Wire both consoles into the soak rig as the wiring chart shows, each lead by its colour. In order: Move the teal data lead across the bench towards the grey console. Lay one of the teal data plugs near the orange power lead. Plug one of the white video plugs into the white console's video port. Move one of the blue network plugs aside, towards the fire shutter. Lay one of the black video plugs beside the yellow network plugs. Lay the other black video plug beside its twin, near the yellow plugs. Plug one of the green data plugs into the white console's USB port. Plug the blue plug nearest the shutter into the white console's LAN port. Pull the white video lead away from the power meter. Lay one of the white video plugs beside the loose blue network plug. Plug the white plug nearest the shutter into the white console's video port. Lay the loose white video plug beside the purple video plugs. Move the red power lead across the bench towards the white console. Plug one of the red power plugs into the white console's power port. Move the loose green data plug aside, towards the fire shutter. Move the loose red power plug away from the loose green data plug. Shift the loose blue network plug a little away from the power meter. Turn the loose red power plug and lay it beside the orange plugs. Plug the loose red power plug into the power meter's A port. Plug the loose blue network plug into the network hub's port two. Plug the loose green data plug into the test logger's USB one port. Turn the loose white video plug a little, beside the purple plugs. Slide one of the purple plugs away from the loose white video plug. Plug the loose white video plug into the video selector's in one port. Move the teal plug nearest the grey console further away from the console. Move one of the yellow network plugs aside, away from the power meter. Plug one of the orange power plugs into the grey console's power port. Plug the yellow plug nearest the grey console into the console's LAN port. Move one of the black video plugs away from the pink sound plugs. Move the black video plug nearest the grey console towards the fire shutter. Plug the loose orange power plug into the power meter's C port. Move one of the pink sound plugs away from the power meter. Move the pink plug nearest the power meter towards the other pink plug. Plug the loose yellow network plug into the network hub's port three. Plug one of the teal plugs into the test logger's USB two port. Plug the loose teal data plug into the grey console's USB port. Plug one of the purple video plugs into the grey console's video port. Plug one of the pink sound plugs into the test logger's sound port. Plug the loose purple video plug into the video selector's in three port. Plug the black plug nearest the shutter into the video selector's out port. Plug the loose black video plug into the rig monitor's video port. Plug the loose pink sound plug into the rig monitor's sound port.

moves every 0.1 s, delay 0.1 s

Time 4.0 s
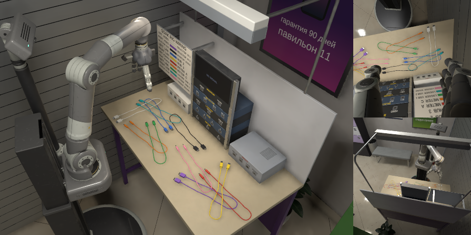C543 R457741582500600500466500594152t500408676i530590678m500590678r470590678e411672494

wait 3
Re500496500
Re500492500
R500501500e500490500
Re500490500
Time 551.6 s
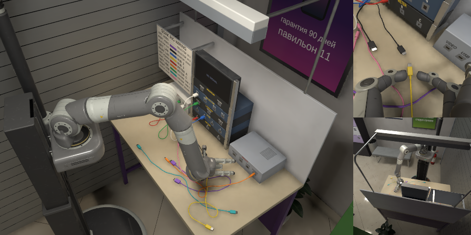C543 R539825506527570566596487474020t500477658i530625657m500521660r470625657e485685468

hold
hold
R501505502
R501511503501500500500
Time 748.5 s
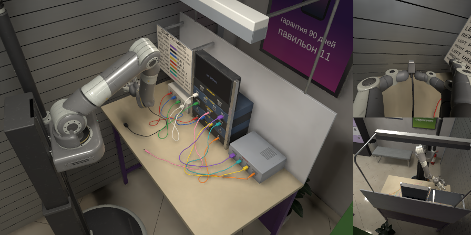C543 R440777620472530591594489532012t500480658i530599675m500515660r470603673e467666518

R544479486501517500500e497480480
R542481485500518500500e494480483
R539483485500519500500e493482485
R536485484500519500500e493485488
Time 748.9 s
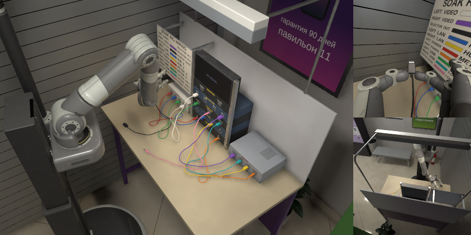C543 R460768614497530595599489507012t500480658i530599675m500515660r470603673e465657508

R533487484500518500500e492486491
R529490484500518500500e493489495
R526492484500519501500e493491498
R523494483500519500500
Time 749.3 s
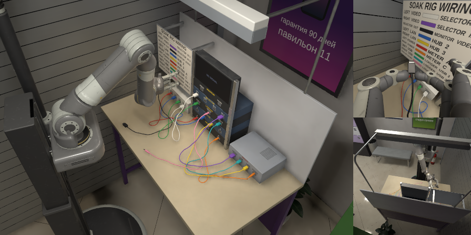C543 R476762607523530592597489479012t500480658i530599675m500516660r470603673e462650504

R522496481500519500500
R522499478500519500500
R521500476500519500500
R521501474500519500500
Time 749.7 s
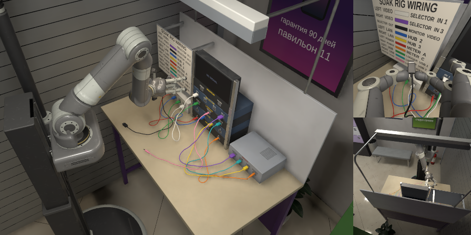C543 R487760597548531582588490453012t500480658i530599675m500516660r470603673e460648503

R520503472500519500500
R519505471498519502500e496498504
R518506471496518504500
R517505474494516506500
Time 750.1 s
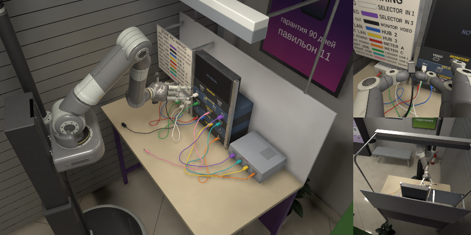C543 R497761584568533565571491430012t500480658i530599675m500516660r470603673e459647503

R517506479493515508500
R519508484493515510500
R521511488492514511500
R526513492492511512500
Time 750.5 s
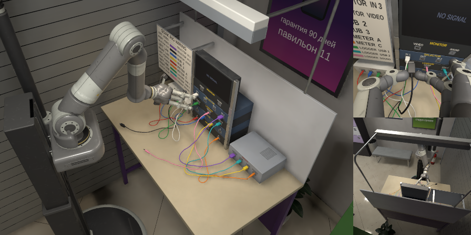C543 R505765574577546544554491416012t500480658i530599675m500516660r470603673e454642503

R529516495492509514500
R532518500492505515500
R533519506493501514500
R528517509495500509500
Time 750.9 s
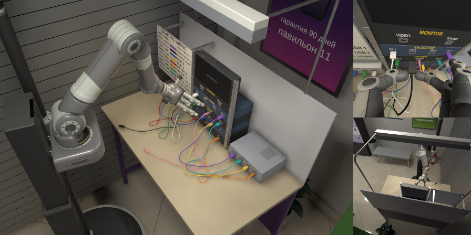C543 R517772571570566528544490411012t500480658i530599675m500516660r470603673e453642504

R521513508
R511507505499500501500
hold
Rt500506496i500499500m500488494
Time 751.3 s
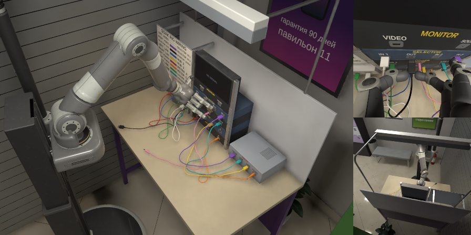C543 R527778574564573524545490411012t500480658i530599675m500516660r470603673e457647508

R499500499t500504498m500492496r500504497
Rt500503498i500498500m500493497
R500497500i500497501r500505497
R500493500
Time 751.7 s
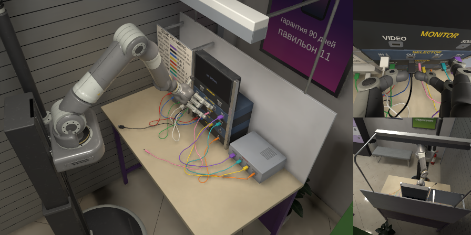C543 R527778574564572524545490411012t500480658i530597675m500515660r470602674e457647508

R499490499502500497500m500494497
R498488499504500493500
R498485498505500489500
R495484496506500488500t500504498
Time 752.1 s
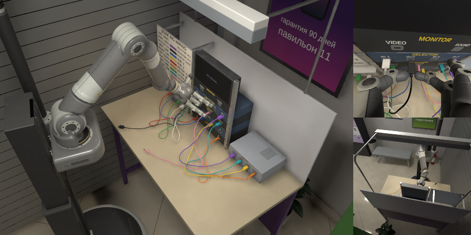C543 R527774574568568526545490411012t500480658i530595676m500515660r470607671e456645506

R484487490
R475493484501500500500t500505498m500492496e491487488
R478506485498500506500t500506497m500491495
R489519492495500510500t500507496m500490494
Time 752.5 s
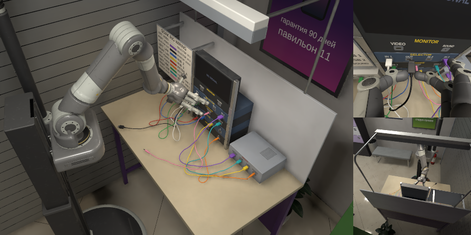C543 R520769570574560530544490411012t500480658i530595676m500515660r470608670e454641502

R508522505495500510500m500488494
R522517515496500508500t500508496m500487493
R523512515497500505500
R517507511t500508495
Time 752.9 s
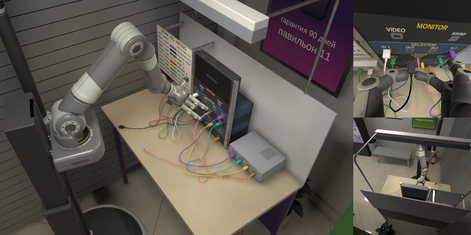C543 R522777571565571525545490411012t500480658i530595676m500515660r470608670e456644505

R509503506
R503501501t500507496i500499500m500489494
Rt500505497m500493496
Rt500504498m500494497
